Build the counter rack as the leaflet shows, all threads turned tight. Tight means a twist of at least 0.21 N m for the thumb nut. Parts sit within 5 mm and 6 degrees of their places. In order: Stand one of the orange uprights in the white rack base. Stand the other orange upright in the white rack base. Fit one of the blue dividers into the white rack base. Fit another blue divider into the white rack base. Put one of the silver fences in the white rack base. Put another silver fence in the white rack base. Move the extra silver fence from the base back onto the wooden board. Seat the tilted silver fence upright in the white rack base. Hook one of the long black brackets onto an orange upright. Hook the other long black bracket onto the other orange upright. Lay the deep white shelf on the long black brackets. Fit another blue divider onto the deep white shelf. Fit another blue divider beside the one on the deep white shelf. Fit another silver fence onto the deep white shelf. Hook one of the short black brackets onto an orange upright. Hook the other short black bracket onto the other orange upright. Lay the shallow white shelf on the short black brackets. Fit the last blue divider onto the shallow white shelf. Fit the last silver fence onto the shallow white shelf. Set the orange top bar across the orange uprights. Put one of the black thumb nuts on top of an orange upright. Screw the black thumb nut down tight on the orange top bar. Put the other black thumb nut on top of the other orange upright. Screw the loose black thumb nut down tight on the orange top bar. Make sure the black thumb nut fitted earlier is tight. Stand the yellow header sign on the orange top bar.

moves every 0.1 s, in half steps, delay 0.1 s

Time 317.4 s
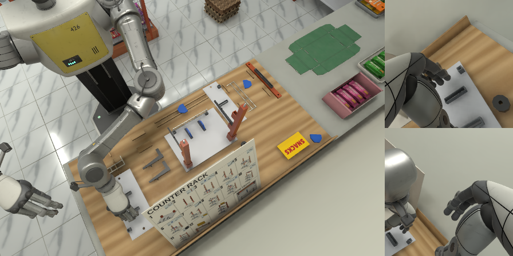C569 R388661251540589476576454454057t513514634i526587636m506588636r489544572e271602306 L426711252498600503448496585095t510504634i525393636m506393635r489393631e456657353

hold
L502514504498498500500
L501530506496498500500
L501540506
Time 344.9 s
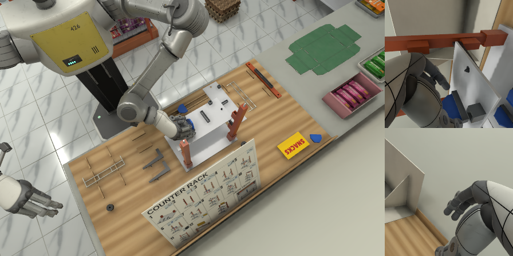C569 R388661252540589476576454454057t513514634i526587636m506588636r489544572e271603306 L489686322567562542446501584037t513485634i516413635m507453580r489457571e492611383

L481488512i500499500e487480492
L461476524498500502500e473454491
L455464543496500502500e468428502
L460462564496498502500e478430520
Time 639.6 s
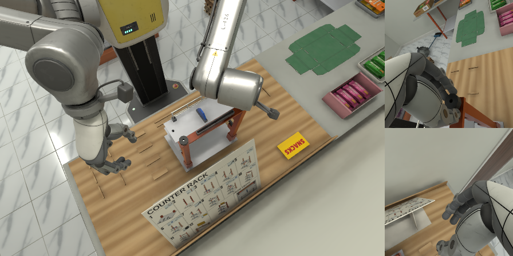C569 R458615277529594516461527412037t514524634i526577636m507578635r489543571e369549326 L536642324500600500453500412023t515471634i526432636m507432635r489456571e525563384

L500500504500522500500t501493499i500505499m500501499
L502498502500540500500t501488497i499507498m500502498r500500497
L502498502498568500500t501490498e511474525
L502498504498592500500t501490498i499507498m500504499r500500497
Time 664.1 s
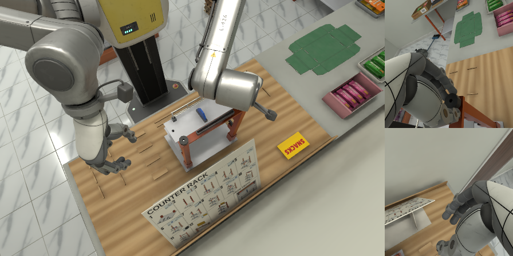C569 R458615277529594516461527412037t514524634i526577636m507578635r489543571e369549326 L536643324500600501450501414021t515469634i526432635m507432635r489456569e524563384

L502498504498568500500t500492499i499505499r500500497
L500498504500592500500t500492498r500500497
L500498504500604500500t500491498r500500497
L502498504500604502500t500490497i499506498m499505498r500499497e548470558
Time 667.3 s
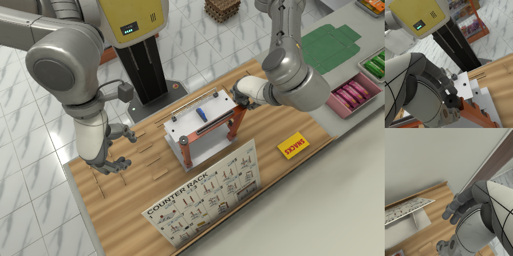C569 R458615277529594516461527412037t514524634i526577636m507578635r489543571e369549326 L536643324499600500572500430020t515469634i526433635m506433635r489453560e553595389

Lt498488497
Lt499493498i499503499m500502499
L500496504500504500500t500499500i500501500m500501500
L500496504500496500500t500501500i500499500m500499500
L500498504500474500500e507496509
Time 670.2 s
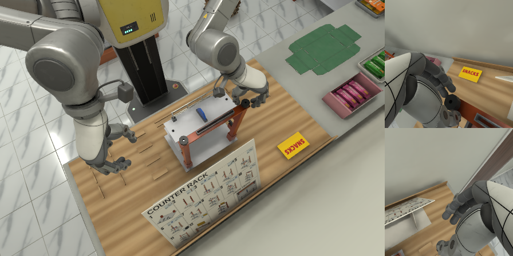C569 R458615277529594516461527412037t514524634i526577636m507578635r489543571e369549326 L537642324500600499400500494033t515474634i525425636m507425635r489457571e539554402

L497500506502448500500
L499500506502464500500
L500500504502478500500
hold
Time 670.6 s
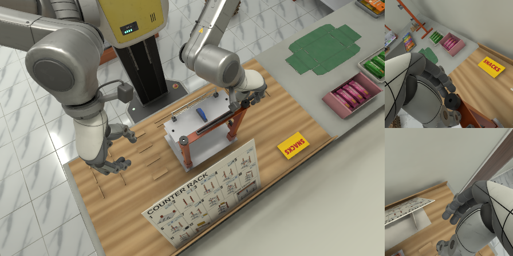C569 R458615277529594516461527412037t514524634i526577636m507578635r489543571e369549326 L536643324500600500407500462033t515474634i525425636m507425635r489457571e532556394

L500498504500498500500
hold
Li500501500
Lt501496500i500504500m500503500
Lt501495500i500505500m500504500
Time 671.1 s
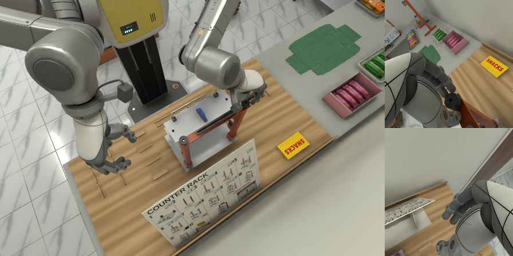C569 R458615277529594516461527412037t514524634i526577636m507578635r489543571e369549326 L536643324500600500409500458032t515474634i525425636m507425635r489457571e532557393

Lt501495500i500505500m500505500
Lt501496500i500506500m500505500
Lt500501500i500506500m500505500
Lt500498499i500502499m500501499
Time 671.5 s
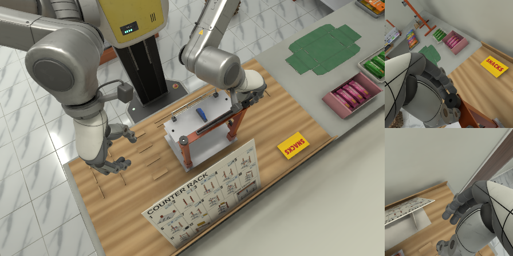C569 R458615277529594516461527412037t514524634i526577636m507578635r489543571e369549326 L536643324500600500409500458023t515470634i526430636m507430635r489457571e532557393

Lt501492498i499502499m499501499r500500498
Lt501489498m499501499r500500497
L500498502500512500500t501490498i499504499m500503499r500500497
L500498504500532500500t501491498r500500497e509494513
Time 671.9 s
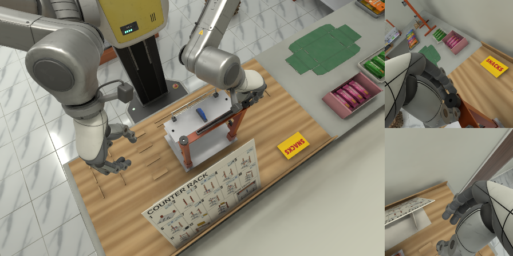C569 R458615277529594516461527412037t514524634i526577636m507578635r489543571e369549326 L536643324500600500409500458022t515469634i525431636m506431635r489457570e532557393

L502498504500558500500t500492498i500506498m500504499r500500497
L502498504498580500500t500492498r500500497
L502498504498592500500t500492498r500500497
L502498504500596502500e565502566
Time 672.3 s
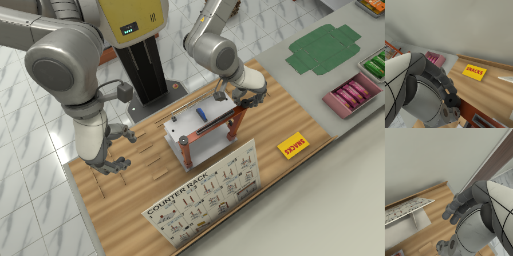C569 R458615277529594516461527412037t514524634i526577636m507578635r489543571e369549326 L536643324500600500400500504021t515468634i526431635m507431635r489457565e537554400

L502498502500598502500t500492498i499505499m500503499r500499497
L500498502498598502500e572520573
L500498504498596502500t500492498r500499498
L500500504500596502500t500492498r500499498
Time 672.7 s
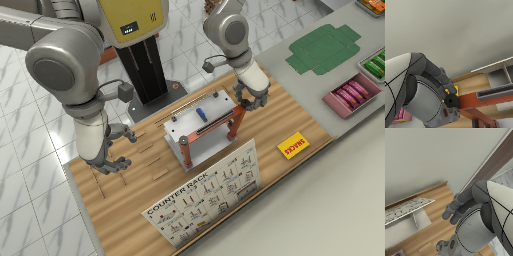C569 R458615277529594516461527412037t514524634i526577636m507578635r489543571e369549326 L536643324500600501421500562021t515468634i526431636m506431635r489456562e551555415

L500500502500598502500t500492498e552532560
L500500502500598502500t500493498r500498499
L500498502498592502500t500493498
L500498502498582504500t500493498
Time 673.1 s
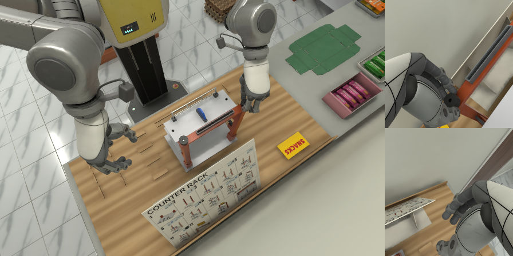C569 R458615278529594516461527412037t514524634i526577636m507578635r489543571e369549326 L536643324501600502481499598020t516467634i526431636m506432635r489454560e561561427

L500498500500578502500t500493498e528544501
L496498500500580500500t500493498e551594492
L496500504500582500500t499493498m501501499e552614482
L502498504500574502500t500492499
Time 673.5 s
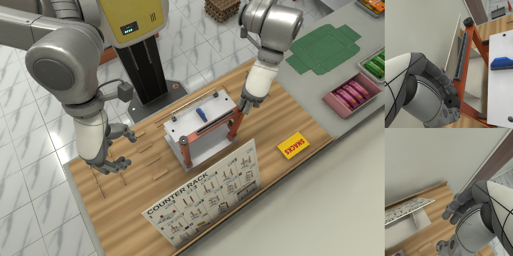C569 R458614278529594516461527412037t514524634i526577636m507578635r489543571e369549326 L536643324501600500545499589020t515469634i526432635m506432635r489453560e568571430

L500498504500562502500t500492498m500502499
L496498504502540500500t499492498
L496498504502516500500t499492498
Lt499493499
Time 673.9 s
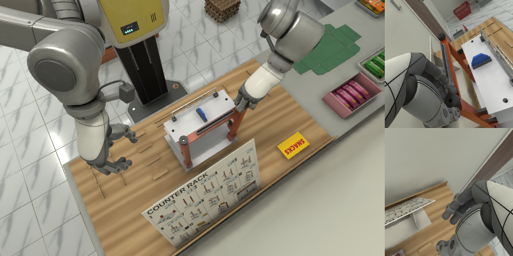C569 R458615277529594516461527412037t514524634i526577636m507578635r489543571e369549326 L537643324500600500575500566021t515468634i526431636m506432635r489453560e573584425

L498498504t499492498
Lt499493498
L498500504500502500500t500497499i500502499m500501500
L498500504500504500500t500501500i500499500m500499500
hold
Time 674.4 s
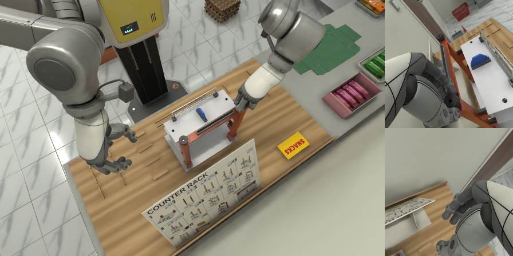C569 R458615278529594516461527412037t514524634i526577636m507578635r489543571e369549326 L537643324500600500575500566021t515469634i526431636m506432635r489453560e573585425

L500498502500500498500t500501500i500499500m500499500
L500498502500498498500i500499500m500499500
L498498502500498500500t500502500i500498500m500498500
Lt499503500i500496500m500496500
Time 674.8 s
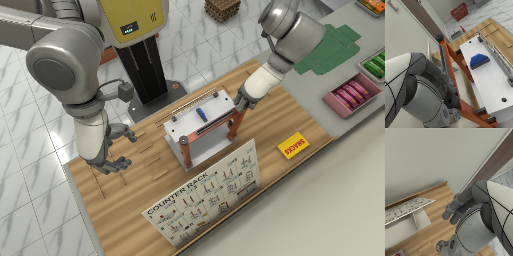C569 R458615278529594516461527412037t514524634i526577636m507578635r489543571e369549326 L537643324500600500576500565024t515470634i526430636m506430635r489453560e572585424

L500498502500498500500m500497500
Li500497500r500501503
Lm500499500r500501506
Lr500501506
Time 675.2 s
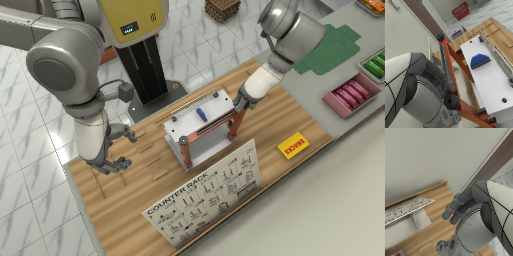C569 R458615278529594516461527412037t514524634i526577636m507578635r489543571e369549326 L537643324500600500575500566031t515473634i526426636m506426635r489454561e572584424

Lr500501506
Lr500502505
L498498502
Lr500501502
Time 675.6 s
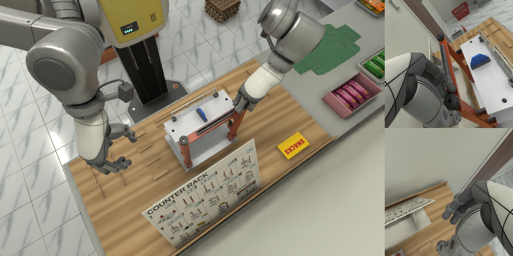C569 R458615278529594516461527412037t514524634i526577636m507578635r489543571e369549326 L537643324500600500575500566032t515473634i526425636m506426635r489456569e572584424

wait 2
Lt500498500i500503500m500502500
Lt501495500i500506500m500504500
Li500506500
Lt501496500i500506499m500504500
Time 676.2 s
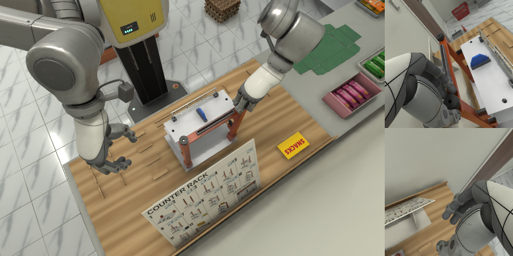C569 R458615278529594516461527412037t514524634i526577636m507578635r489543571e369549326 L536643324500600500575500566028t515472634i526428636m506427635r489457571e572584424

Lt500501500i500506500m500504501
Li500501500m500504501
Lt500498500i499502500m501500500
Lt502483496i498507497m500505497r500500499
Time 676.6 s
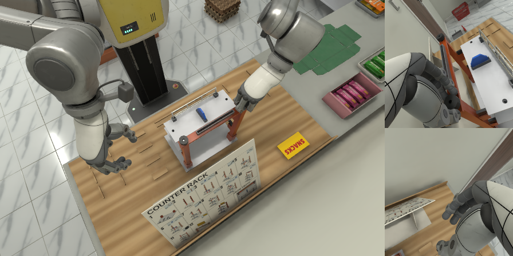C569 R458615277529594516461527412037t514524634i526577636m507578635r489543571e369549326 L536642324500600500575500566023t515471634i526432636m506432636r489457571e572584424

Lt503473492i498512496m500510495r500500497
Lt503475492
Lt502475491i498514495m499511495r500500497
Lt503472490i497515495m499513495r500500497
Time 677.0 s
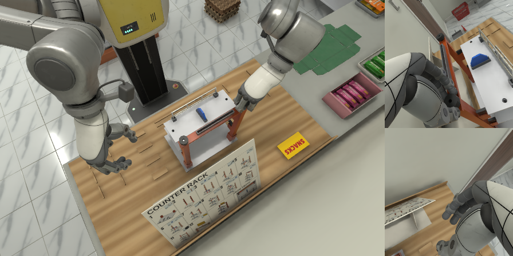C569 R458615278529594516461527412037t514524634i526577636m507578635r489543571e369549326 L537643324500600500575500566020t516468634i526432636m507432635r490456568e572584424

L498498502500502500500t503469488i497517494m499515494r500500497
Lt504467486i497518493m500515493r500500497
Lt504467486r500499497
L498498502498502500500t503467486i496517494r500499497
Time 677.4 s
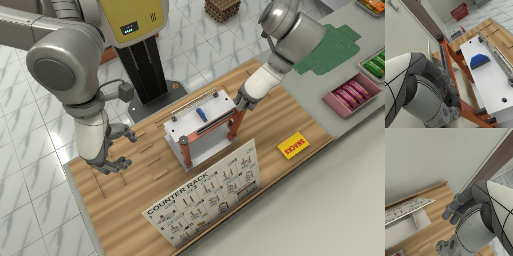C569 R458615278529594516461527412037t514524634i526577636m507578635r489543571e369549326 L537643324500600500575500566018t516468634i527433635m507433635r490456564e572585424

L498498504498504500500t503467487r500499497
L498498504500510500500t503472489i496514495m499513494
L498498502500518500500t502477492i498513496m499510496r500499498
L498498502500532500500t502477492r499498499
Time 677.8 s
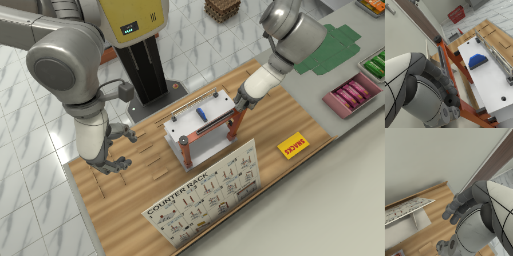C569 R458615278529594516461527412037t514524634i526577636m507578635r489543571e369549326 L536643324500600500579500561019t516468634i526433636m507433635r489455561e573586424

L498498502500542500500t502474491i498514495m499511495e489522458
L496498502500548500500t503471489i497515494m499513494
L496498502500548500500t503468487i496517493m500514493
L498498502500548500500t503468487
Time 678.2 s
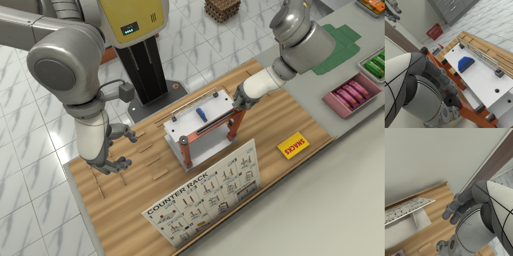C569 R458615277529594516461527412037t514524634i526577636m507578635r489543571e369549326 L537643324500600499594500535018t516467634i526433635m505434634r489453560e571590417

L496498502502546500500t503468487
L496498504502534498500t503468487m500513494
L496498504500524498500t503468487e483502470
L498498504500518500500t503468487
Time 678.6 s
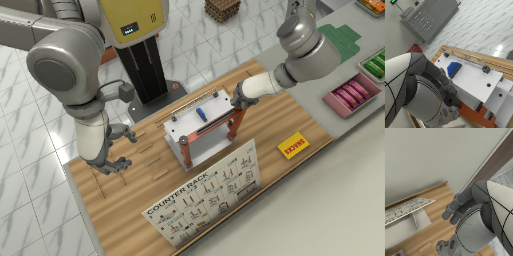C569 R458615277529594516461527412037t514524634i526577636m507578635r489543571e369549326 L537643324500600500599500510018t516467634i525433635m506434634r489453560e568594409

L498498504500518500500t503468487
L496498504500518500500t503468487
L496498504500522500500t502468487
L496498504500532498500t502468487
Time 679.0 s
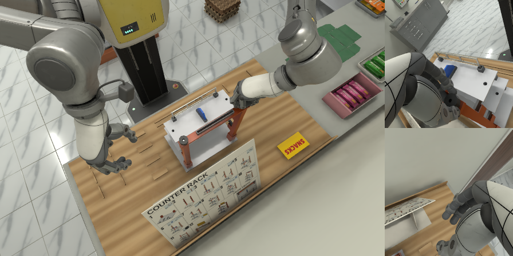C569 R458615277529594516461527412037t514524634i526577636m507578635r489543571e369549326 L537643324500600500600500498018t516467634i525433635m505434634r489453560e566594406

L496498504500538498500t502468487
L496498504500530500500t502468487m501512495
L498498504500518500500t502468487i498518493
L498498504500498500500t502468487i498519493
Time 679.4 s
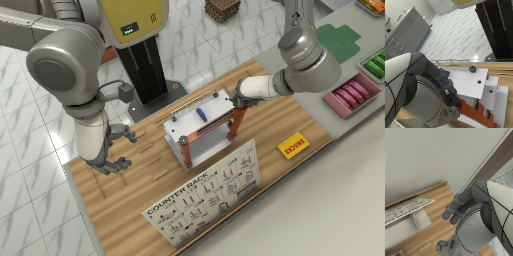C569 R458615277529594516461527412037t514524634i526577636m507578635r489543571e369549326 L537643324499600499597500476018t516467634i525432635m506435634r489453560e563596401

Lt502468487
Lt502468487
Lt501468487i497518494
Lt501468487
Lt501468487
L497496506500512498500t501468486
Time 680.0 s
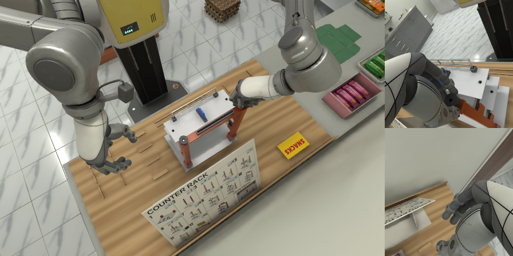C569 R458615277529594516461527412037t514524634i526577636m507578635r489543571e369549326 L537643324499600500598500479018t516467634i527433636m506434634r489453560e563596401

L497496508500522498500t501468486
L495496507500524498500t501468487
L495496507500520498500t501468487
Lt501468487
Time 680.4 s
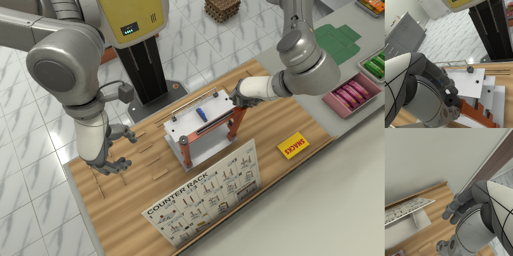C569 R458615277529594516461527412037t514524634i526577636m507578635r489543571e369549326 L537643324500600500596500471017t516467634i527433636m506434635r489453560e562596399

L497496508500506500500t502467487m500511495
Lt502467486i495518493m500510495
Lt502467486
Lt502467486
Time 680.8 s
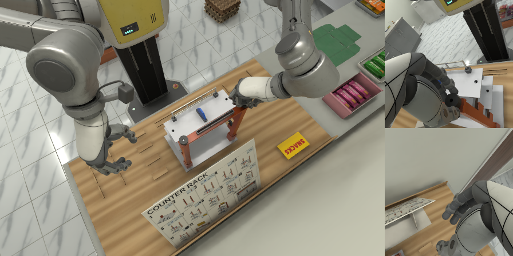C569 R458615277529594516461527412037t514524634i526577636m507578635r489543571e369549326 L536643323500600499593500464018t516468634i527433636m506436634r489453560e561597398

Lt502467487
Lt502466487
Lt502466487
Lt501466487
L499496508500510498500t501466486
L499496508500522498500t501466486
L499496508500522500500t501466486
L499496508500518500500t501467486m500509496
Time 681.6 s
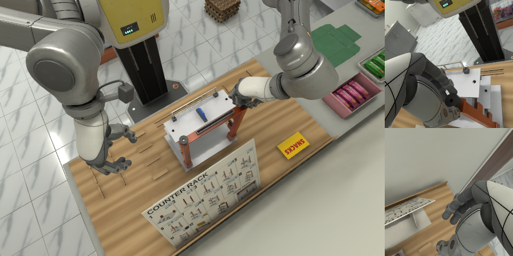C569 R458615277529594516461527412037t514524634i526577636m507578635r489543571e369549326 L536643323500600499591499458018t516468634i525433636m506436634r489453560e559597396

Lt501467486m500507496
Lt501467486
Lt501467486i497520492
Lt501467487
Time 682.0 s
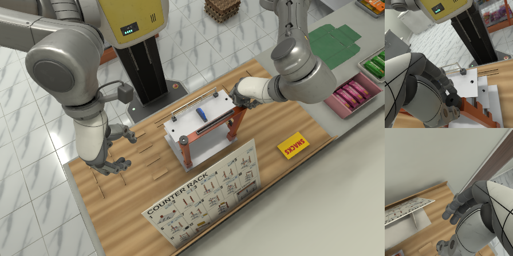C569 R458615277529594516461527412037t514524634i526577636m507578635r489543571e369549326 L536643323500600499587500451017t516467634i525432636m506437634r489453560e558597394

Lt500468487m500507497
Lt500467487
Lt500467487
Lt500467487
L501496510500502500500t500467486
L501496510500512500500t500467486e486494482
L501496510500520498500t500467487e481496476
L501496510500522498500t500467487i498520492
L501496510500518500500t499467486m501505497
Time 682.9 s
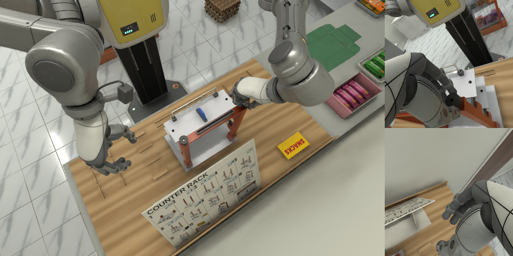C569 R458615277529594516461527412037t514524634i526577636m507578635r489543571e369549326 L536643323500600499582499443016t516467634i525432636m505438634r489453560e556596393

Lt499467486
Lt499467486
L503494510500502498500t499467486m500504498
Lt499467487
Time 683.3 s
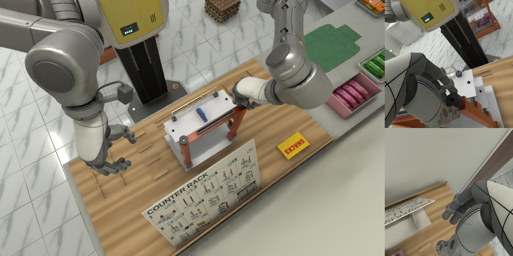C569 R458615277529594516461527412037t514524634i526577636m507578635r489543571e369549326 L536643323500600499579500439016t516467634i527432636m506438634r489453560e555597391

Lt499468487
Lt499468487
Lt499468487
Lt499467487
Lt499467487m501504498
L503496512500512500500t499468487
L503496512500522500500t499468487i496521492e480494480
L503496510500524498500t499467486m500503498e476486481
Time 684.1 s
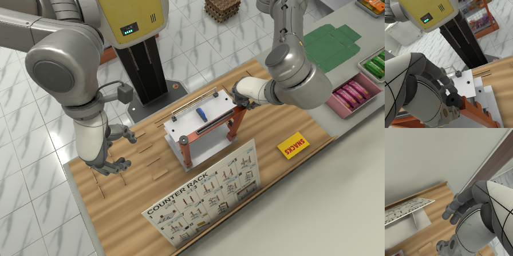C569 R458615277529594516461527412037t514524634i526577636m507578635r489543571e369549326 L536643323500600499578500438016t516467634i527432636m506438634r489453560e555597391

L503496510500518498500t499467486e478482483
L503496512500512498500t499467486
Lt499467487
Lt498467487m501502499
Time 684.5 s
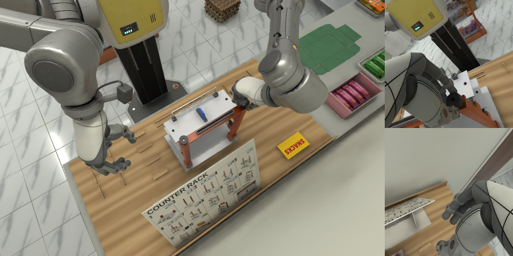C569 R457615277529594516461527412037t514524634i526577636m507578635r489543571e369549326 L536643323500600499569500428016t516467634i526431636m506439633r489453560e552594389

Lt498467486m501501499
Lt498467486
Lt498467486
Lt498467486
Lt498467486
L501498508500500500500t498467486
Lt498467486i497522491
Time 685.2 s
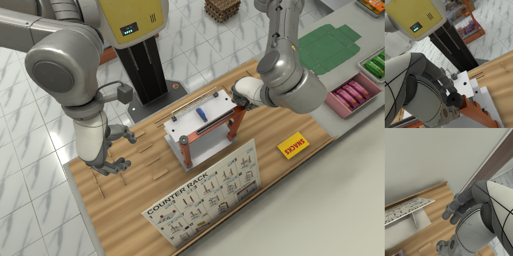C569 R458615277529594516461527412037t514524634i526577636m507578635r489543571e369549326 L535643323500600499568500427016t516467634i526432636m506440633r489453560e552594389

Lt498468487
L503498508t498468486m500499500
Lt498468487m500499501
Lt498468487
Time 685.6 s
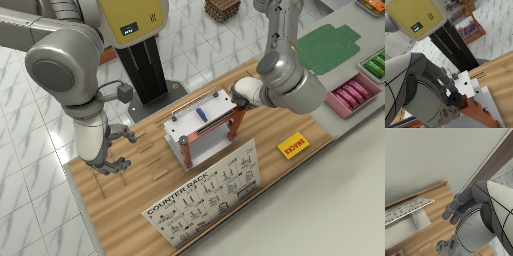C569 R458615277529594516461527412037t514524634i526577636m507578635r489543571e369549326 L535643323499600499568500427015t516467634i528432635m507440633r489453560e551594388

Lt498469488i495519493m499508496
L501498506500500500500t498469488m499508495
Lt498469487i495520492m500506496
Lt498469487i496521491m500499500
Lt498469487
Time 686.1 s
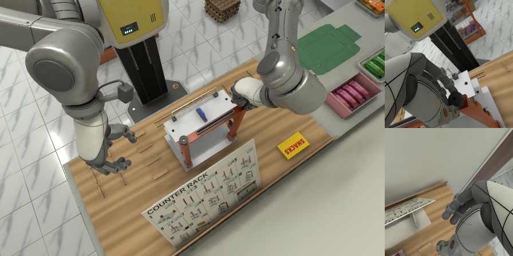C569 R458615277529594516461527412037t514524634i526577636m507578635r489543571e369549326 L535643323499600499568500427012t516466634i527432636m506445630r489453560e551594388

Lt498478492i497515495
Lt499494498i498505499m500501500
Lt500501500i499500500m500501500
Li500499500m500500499
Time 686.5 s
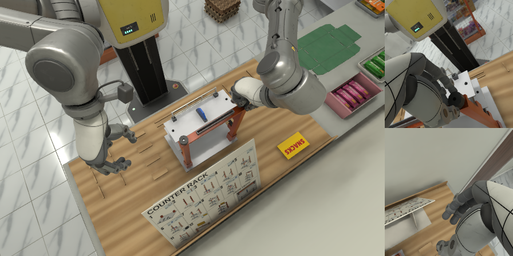C569 R458615277529594516461527412037t514524634i526577636m507578635r489543571e369549326 L535643323499600499568500427014t516468634i526431636m506444630r489453560e551594388

Lt500499500m500499500
Lt500499500i500499500m500498500
Lt500501500i500497500m500496501
Lt499505500i500494500m501486503r500502504
Lt499508500i499492500m501479504r500501505
